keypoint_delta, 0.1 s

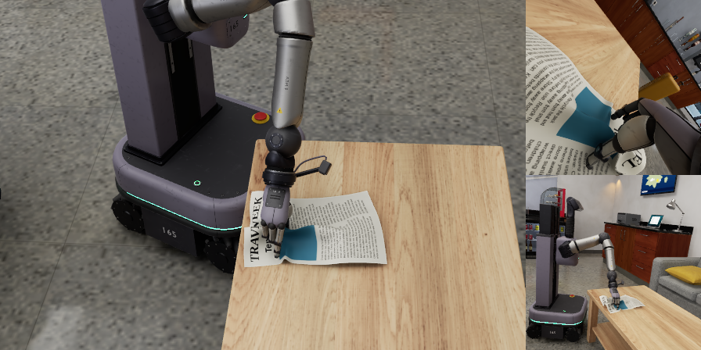R -23 1257 1205, 0 100 -1, -25 -1 -97, 45, tips 13 -2 105, 13 74 107, 5 37 61, -9 34 54. Camera 1699, -3 67 74, 100 5 0

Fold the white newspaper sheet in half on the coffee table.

R500504500498499497501499506t500503501i500499500m500500497r500500499
